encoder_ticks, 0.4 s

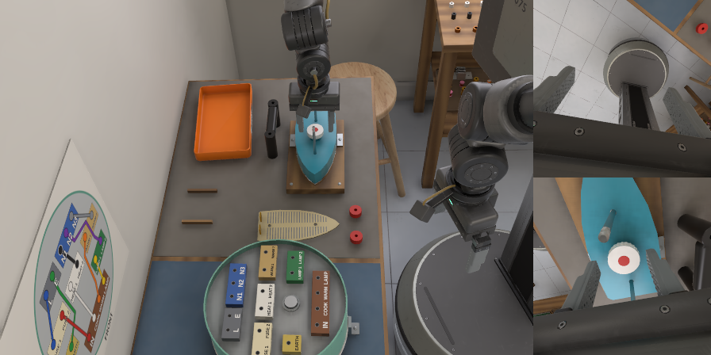R joints 94 39 -120 118 -64 -9 -84, 435 -278 864, 0 0 -100, 94 -34 0, 58. L joints 140 19 -138 144 -39 10 -161, 348 201 1052, 0 0 -100, 0 -100 0, 110. Torso joints 760. Base. Camera 712 675 1930, -9 -62 -78, -96 27 -10
3123,2496,686,3388,1315,1944,1088,58,3642,2264,477,3684,1609,2165,215,110,760,0,0,2048

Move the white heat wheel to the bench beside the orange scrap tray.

3110,2494,683,3377,1322,1935,1076,58,3642,2263,477,3684,1609,2165,216,110,760,0,0,2048
